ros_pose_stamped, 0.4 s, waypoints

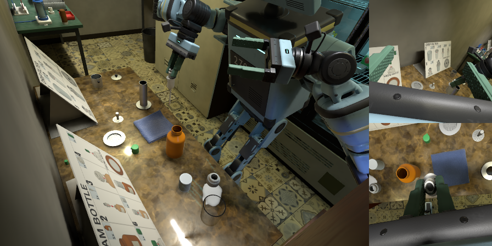R 464 -20 1138, 40 9 -91, 21 -98 0, 18. L 434 239 1319, 76 -65 -7, -64 -76 14, 110. Base. Camera 777 591 1524, -40 -62 -67, -88 46 11
right_pose: {position: {x: 0.4636, y: -0.0196, z: 1.1381}, orientation: {x: -0.972, y: -0.105, z: -0.207, w: 0.024}}
right_gripper: {position: 0.0176}
left_pose: {position: {x: 0.4338, y: 0.2394, z: 1.3192}, orientation: {x: 0.701, y: -0.205, z: 0.624, w: 0.280}}
left_gripper: {position: 0.1100}
base: {forward: 0.0000, left: 0.0000, turn_left: 0.000}

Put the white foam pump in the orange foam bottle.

right_pose: {position: {x: 0.4570, y: 0.0327, z: 1.1360}, orientation: {x: -0.969, y: -0.133, z: -0.208, w: 0.029}}
right_gripper: {position: 0.0146}
left_pose: {position: {x: 0.4338, y: 0.2393, z: 1.3192}, orientation: {x: 0.701, y: -0.205, z: 0.623, w: 0.280}}
